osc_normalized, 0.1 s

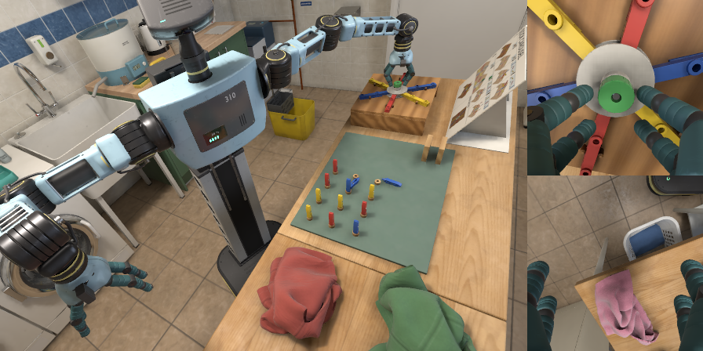R 360 -440 258, 0 0 -100, 0 100 0, 112, tips 19 -66 131, 19 66 131, -19 66 131, -19 -66 131. L 139 783 128, 0 0 -100, -77 -63 0, 37, tips 18 26 131, 19 -27 131, -19 -26 131, -19 26 131. Base. Camera 802 -257 776, -66 32 -68, 58 79 -19

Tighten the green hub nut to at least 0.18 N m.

[0.000, 0.000, 0.000, 0.000, 0.000, 0.000, -1.00, 0.000, 0.000, 0.000, 0.000, 0.000, 0.000, 0.000, 0.000, 0.000, 0.000, 0.000, 0.000, 0.000, 0.000, 0.000, 0.000, 0.000, 0.000, 0.35, 0.000, 0.000, 0.000, 0.000, 0.000, 0.000, 0.000, 0.000, 0.000, 0.000, 0.000, 0.000, 0.000, 0.000, 0.000]
